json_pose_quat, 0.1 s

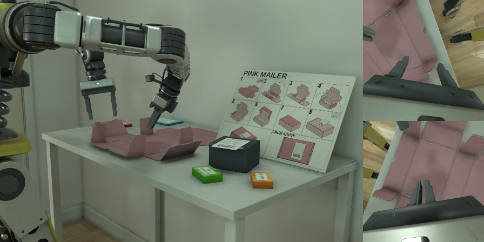R 471 -40 886, -23 44 -87, 83 55 6, 9. L 355 83 916, 6 -15 -99, -80 58 -14, 73. Base. Camera -326 -1181 1172, 62 76 -19, 78 -63 0
{"right": {"position": [0.471, -0.040, 0.886], "rotation": [0.211, -0.448, -0.856, -0.147], "gripper": 0.009}, "left": {"position": [0.355, 0.083, 0.916], "rotation": [0.008, 0.451, -0.889, 0.082], "gripper": 0.073}, "base": [0.000, 0.000, 0.000]}

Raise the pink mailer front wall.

{"right": {"position": [0.484, -0.025, 0.863], "rotation": [0.210, -0.556, -0.784, -0.177], "gripper": 0.000}, "left": {"position": [0.344, 0.073, 0.915], "rotation": [-0.039, 0.556, -0.825, 0.090], "gripper": 0.080}}
